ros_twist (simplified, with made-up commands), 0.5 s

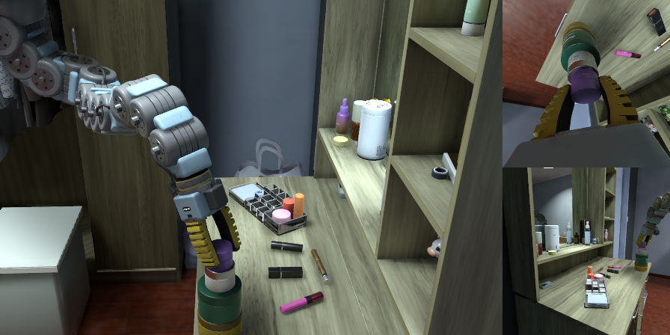R 868 -33 179, 40 6 -91, -15 99 0, 44. Base. Camera 1449 -599 761, -60 66 -45, 74 68 1

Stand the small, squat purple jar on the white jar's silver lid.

twist: {linear: {x: 0.001, y: 0.001, z: -0.004}, angular: {x: 0.00, y: 0.00, z: 0.00}}
gripper: {position: 0.073}
cmd_vel: {linear: {x: 0.000, y: 0.000}, angular: {z: 0.000}}
